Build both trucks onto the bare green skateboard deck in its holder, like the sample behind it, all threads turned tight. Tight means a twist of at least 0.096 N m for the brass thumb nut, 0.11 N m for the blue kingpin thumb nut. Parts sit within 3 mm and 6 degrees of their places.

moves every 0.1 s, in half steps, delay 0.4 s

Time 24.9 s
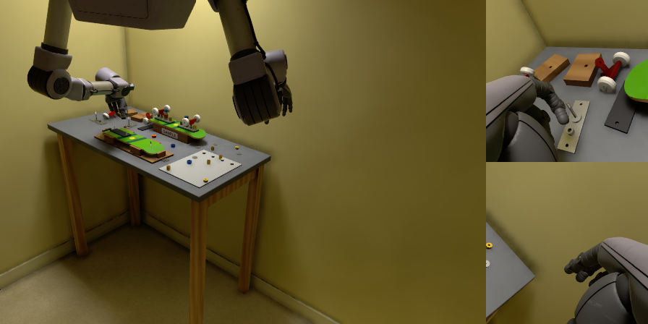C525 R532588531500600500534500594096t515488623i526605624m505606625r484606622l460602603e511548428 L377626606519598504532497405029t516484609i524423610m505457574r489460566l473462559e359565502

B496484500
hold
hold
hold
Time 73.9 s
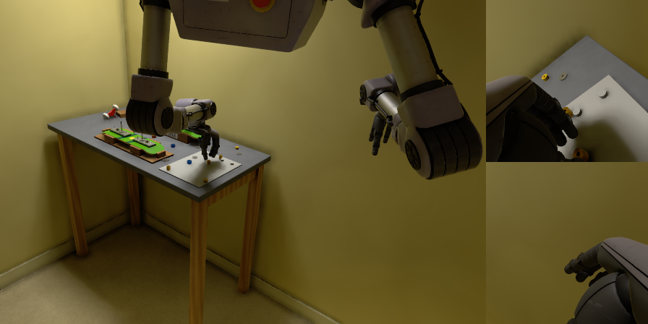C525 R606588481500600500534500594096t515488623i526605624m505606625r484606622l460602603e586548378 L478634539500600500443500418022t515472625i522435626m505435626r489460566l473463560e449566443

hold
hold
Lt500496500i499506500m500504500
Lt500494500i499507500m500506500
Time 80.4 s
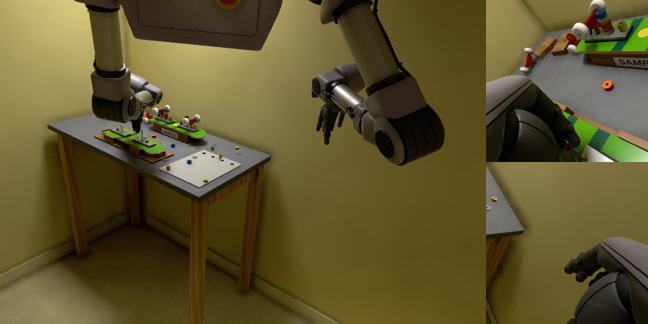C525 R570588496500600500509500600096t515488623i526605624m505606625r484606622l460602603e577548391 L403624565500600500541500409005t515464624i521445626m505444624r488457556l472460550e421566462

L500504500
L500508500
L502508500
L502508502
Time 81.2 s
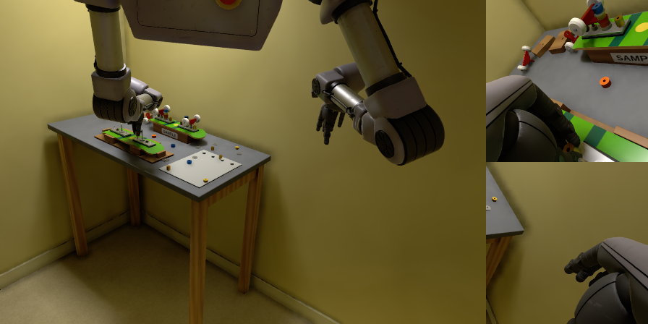C525 R570588496500600500509500600096t515488623i526605624m505606625r484606622l460602603e577548391 L403625565500600500541500409005t515465624i521446625m505443625r488457556l472460550e421566462

hold
hold
hold
L500502498500542500500
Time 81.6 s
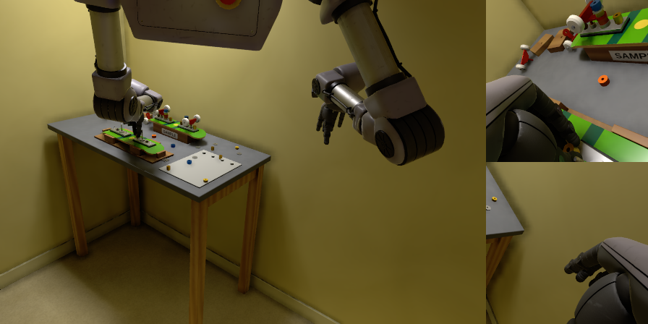C525 R570588496500600500509500600096t515488623i526605624m505606625r484606622l460602603e577548391 L403627566500600500541500409006t515465624i521446625m505443625r488457556l472460550e421566463

L498502498500586502500
L496502497500610500500
L498502498500612500500t501487496i499508497
L496502497500612500500t501485496i499509497m500505498
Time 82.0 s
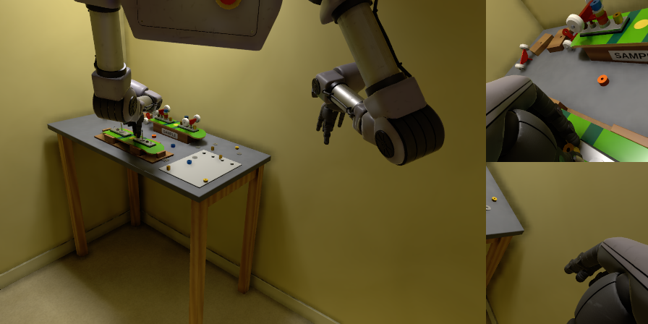C525 R571588496500600500509500600096t515488623i526605624m505606625r484606622l460602603e577548391 L403627566500600500539500408005t515465624i521446625m505444625r488457556l472460550e421566463

L496502499498616500500t501484495
L496500499498614498500i499510496
L496500501500604498500
L496502501500592498500
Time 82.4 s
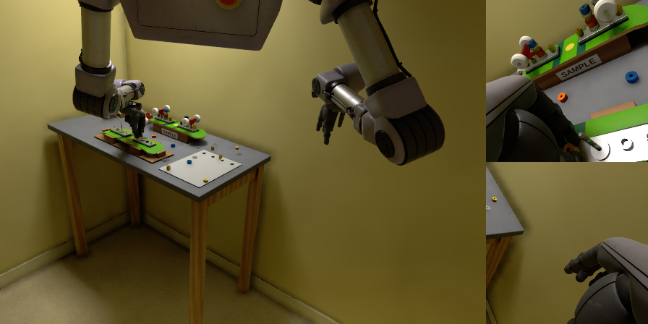C525 R570588496500600500509500600096t515488623i526605624m505606625r484606622l460602603e577548391 L403628565499600500457500410005t516465624i521445625m505444624r488457556l472460550e405562466

L498502500498574500500
L500500500498542500500
hold
hold
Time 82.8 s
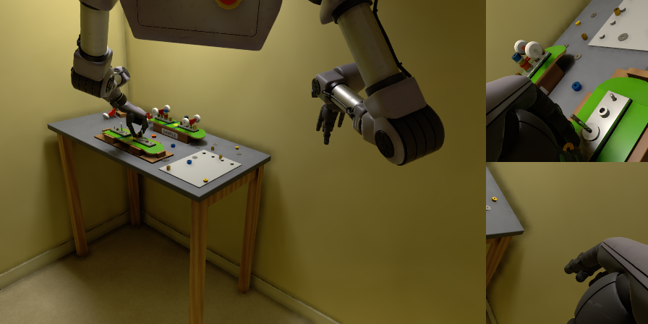C525 R570588496500600500509500600096t515488623i526605624m505606625r484606622l460602603e577548391 L403628565500600500408500461005t516464624i521445625m505444624r488457556l472460550e401552486

hold
Lt500492498i500506498m500503499
L500502500500492500500t500499500i500501500m500501500
L498502502500462500500t500501500i500499500m500499500
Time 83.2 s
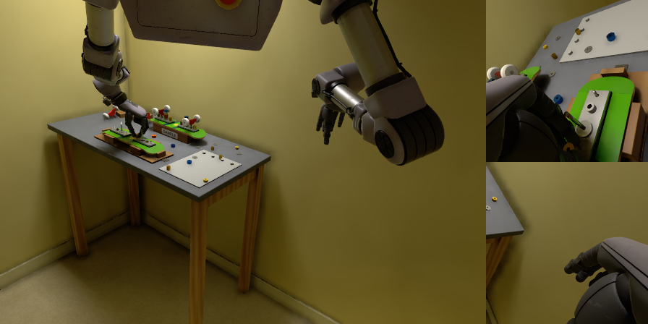C525 R570588496500600500509500600096t515488623i526605624m505606625r484606622l460602603e577548391 L403627565500600500402500479005t516464624i521445625m505444624r488457556l472460550e403546495

L498502500500430500500
L498500498500406500500i500500499m500499500
L498498500500394500500t500501500i500499500m500499500
L500498502502386500500t500503500i500497500m500497500
L502498502502384500500i500497500m500496500
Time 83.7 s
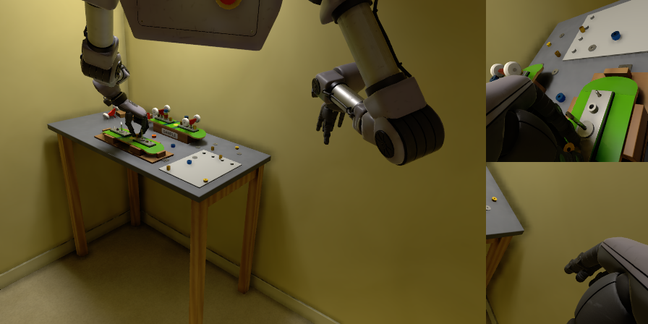C525 R570588496500600500509500600096t515488623i526605624m505606625r484606622l460602603e577548391 L402628565500600500407500463008t516466625i521443626m505443625r488457556l472460550e401553485

L502496502502388500500i500498499m500497499
L502496502502390500500m500500499
L502498502502390502500i500498500m500501500r500502504l500502504
L502498502502416502500m500500501r500501505l500501504
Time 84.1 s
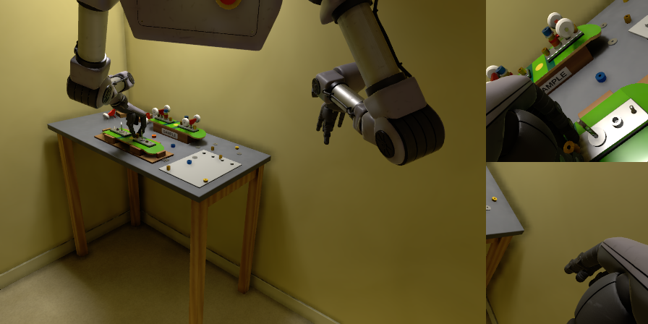C525 R571588496500600500509500600096t515488623i526605624m505606625r484606622l460602603e577548391 L402627565500600499457499410013t516468625i522440626m505440625r488457556l472460550e405563466

L504498503502456502500t499499500r500501505l500501505
Lr500501505l500501505
Lr500501505
Lt500499500r500501504l500501503
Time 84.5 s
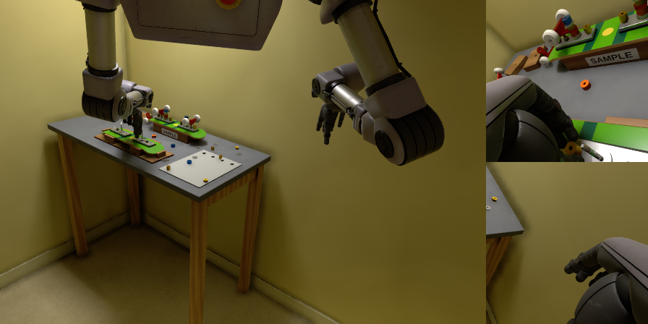C525 R570588496500600500509500600096t515488623i526605624m505606625r484606622l460602603e577548391 L402627565501600500531499405016t516469625i522438625m505439625r488458558l473461553e419566462

Lt500496500i500504500m500504500
Lt500494500i500505500m500505500
L500502500500502500500i499505500m500505500
L500502500500504500500t500500499i499506500m500505500
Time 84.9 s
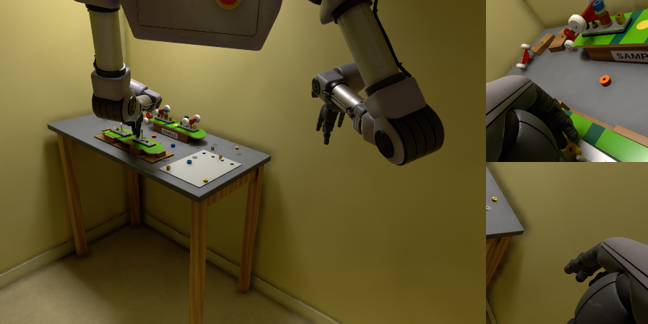C525 R570588496500600500509500600096t515488623i526605624m505606625r484606622l460602603e577548391 L403627565500600500541500409015t515468625i522438625m505438625r489459564l473462558e420566463

L498502500500530500500t500496498i500501499m500501499
L498502498498572500500t501489497i500503498m500503498r500500499l500500499
L498502498500600502500t502483495i500505498m500505497r500500497l500500497
L498500500500614500500t502482494i499508497m500507497
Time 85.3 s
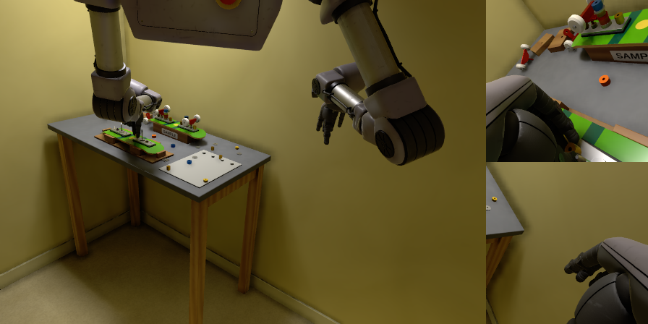C525 R570588496500600500509500600096t515488623i526605624m505606625r484606622l460602603e577548391 L403627565500600500540500409009t515466625i521442626m505442626r489460566l473463559e421566463

L498500500500616498500t500484495i499509497r500500497l500500497
L498500500500616498500r500500497
L498500500500616498500l500500498
L498500502500608498500r500500497l500500498
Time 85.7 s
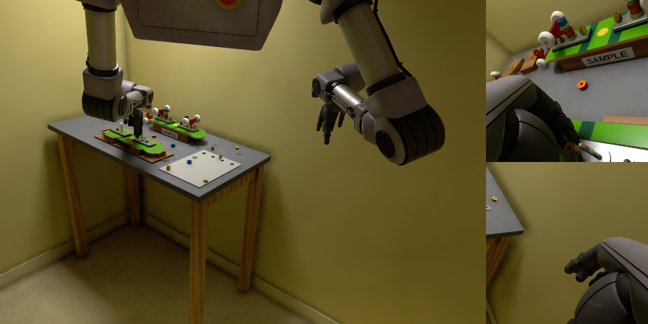C525 R570588496500600500509500600096t515488623i526605624m505606625r484606622l460602603e577548391 L403627565499600499500499400006t516463624i521442625m505444625r489460565l473462558e413565462

L498500502498600498500
L500498500498578498500r500499497l500499498
L500498500500544500500
L502500500500516500500
